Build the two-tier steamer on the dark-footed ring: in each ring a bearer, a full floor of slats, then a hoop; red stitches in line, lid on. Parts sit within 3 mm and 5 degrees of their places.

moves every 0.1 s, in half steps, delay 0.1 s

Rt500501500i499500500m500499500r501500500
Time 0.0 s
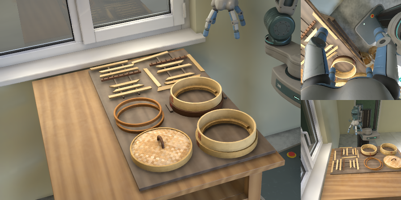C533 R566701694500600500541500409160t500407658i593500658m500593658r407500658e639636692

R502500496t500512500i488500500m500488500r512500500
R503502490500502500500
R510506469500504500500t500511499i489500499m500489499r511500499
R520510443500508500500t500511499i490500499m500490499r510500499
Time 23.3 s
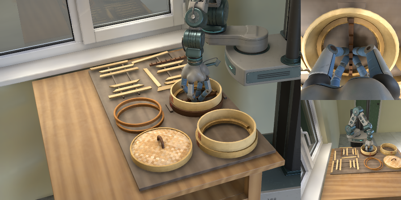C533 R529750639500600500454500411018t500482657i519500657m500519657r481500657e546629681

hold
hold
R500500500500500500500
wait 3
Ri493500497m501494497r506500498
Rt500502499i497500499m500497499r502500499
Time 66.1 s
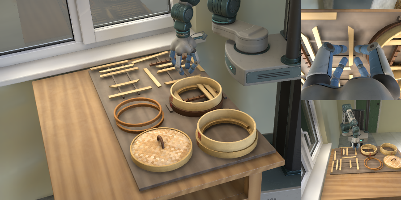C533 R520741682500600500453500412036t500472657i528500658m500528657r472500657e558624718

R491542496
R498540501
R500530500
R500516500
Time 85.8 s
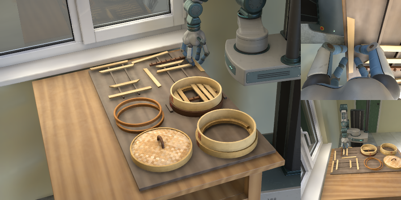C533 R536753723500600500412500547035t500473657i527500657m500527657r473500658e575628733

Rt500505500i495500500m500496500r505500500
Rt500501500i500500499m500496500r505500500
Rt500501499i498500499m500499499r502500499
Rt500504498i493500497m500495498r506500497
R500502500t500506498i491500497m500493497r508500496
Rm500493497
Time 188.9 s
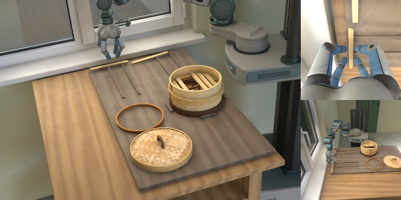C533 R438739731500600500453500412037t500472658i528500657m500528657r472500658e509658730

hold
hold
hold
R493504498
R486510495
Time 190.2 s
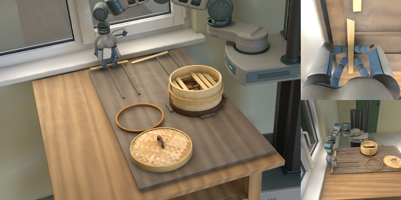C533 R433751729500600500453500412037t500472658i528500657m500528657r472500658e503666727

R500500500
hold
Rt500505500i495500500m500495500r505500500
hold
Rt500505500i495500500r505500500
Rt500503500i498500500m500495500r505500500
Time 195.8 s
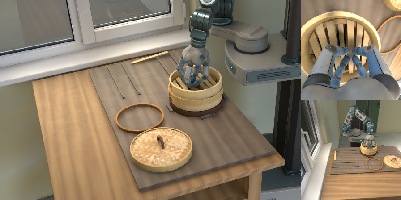C533 R524731637480598494413485547018t500482656i518500656m500518655r482500656e558629698

hold
Rt500500499i499500499m500499499r502500499
Rt500494501i505500501m500505501r495500501
Rt500491502i509500502m500509502r491500502
Rt500492502i509500502m500509502r491500502
Rr494500501
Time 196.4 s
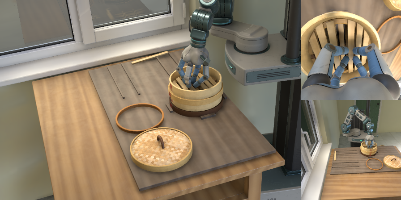C533 R524731637480598494413485547027t500477657i522500656m500522656r478500656e558629698

Rt500498500
hold
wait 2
R501492502
R502480506500498500500
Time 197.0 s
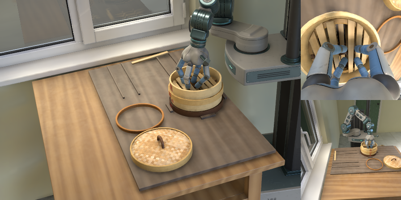C533 R524731637480598494413485547037t500472657i528500658m500528657r472500658e558629698

R499458519502492499500
R491440538502484499500
R479438568504470499500
R468450596505458497500
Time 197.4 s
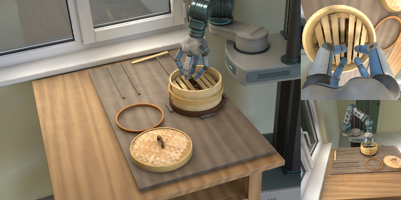C533 R523722643481598493409485539037t500472657i528500658m500528657r472500658e560626704

R460472614507450496500
R454490622507446496500
R453498625509444495500
R451500627510442497500
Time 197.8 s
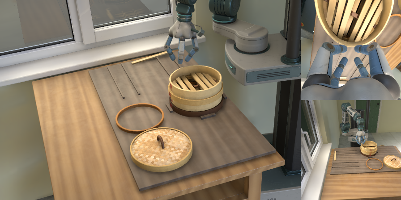C533 R515716667486599491401486502037t500472657i528500658m500528657r472500658e565622722

R451500625508442498500
R453500626507442496500
R451504625509442495500
R451510625510442497500
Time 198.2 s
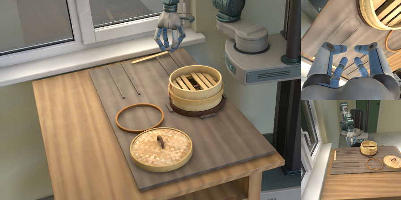C533 R505716694493599492409490460037t500472657i528500658m500528657r472500658e568622730

R451526625510442497500
R453546625508442498500e456522520
R452566623508444498500
R453576618508446500500
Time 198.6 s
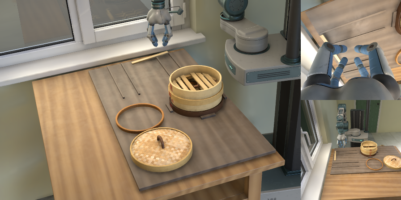C533 R495724721498600495433495426037t500472657i528500658m500528657r472500658e562624734

R459574600508452500500
R467564579508462500500
R480542551506476500500
R488524524504488501500
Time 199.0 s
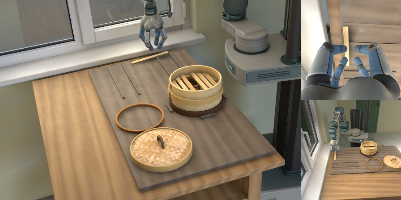C533 R488738741501600499459499409037t500472657i528500658m500528657r472500658e548632739

R493510506
hold
hold
hold
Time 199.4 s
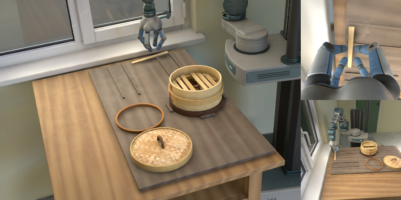C533 R487740743500600500462500407037t500472657i528500658m500528657r472500658e546633740

hold
hold
R493504498501502498500
R486510495503504495500
R478524494504506491500
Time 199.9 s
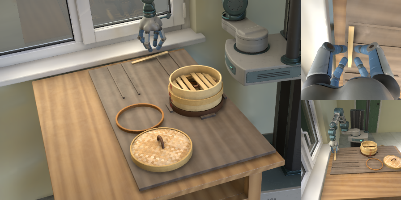C533 R487740743501600500462500408037t500472657i528500658m500528657r472500658e545634740

R475536492504506491500
R484544494502504493500
R496540499
R501528502
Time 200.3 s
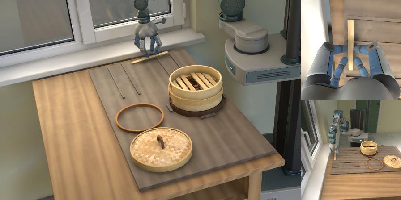C533 R482747742507600502459505409037t500472657i528500658m500528657r472500658e536639738

R500516500
hold
hold
R500500500
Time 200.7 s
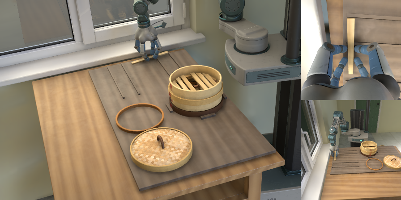C533 R482751742507600502458505409037t500472657i528500658m500528657r472500658e534640738

hold
Rt500505500i494500500m500495500r505500500
hold
Rt500505500i494500500m500495500r505500500
Rt500505500i494500500m500495500r505500500
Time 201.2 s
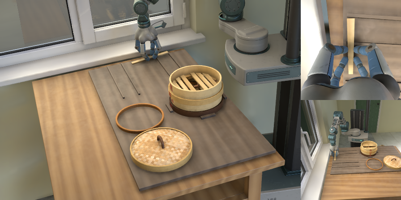C533 R482751742507600502458505409028t500476658i523500658m500524657r476500658e534640738

Rt500500499i499500500m500495500r501500500
Rt500503498i494500497m500496498r505500498
Rt500505497i490500495m500493496r509500496
Ri491500496
Rt500503499r507500497
Rt500502500i495500498m500496499r505500498
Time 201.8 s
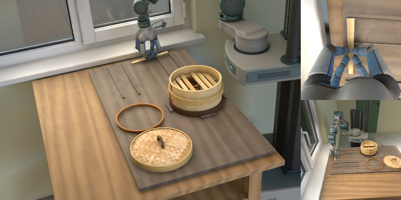C533 R482751742507600502458505409018t500481655i518500656m500518655r481500656e534640738

Ri494500497m500496498r506500497
hold
Rt500502499
hold
R502498499500502500500
R503488497
R508464483500508500500
R515438465501516502500e543470489
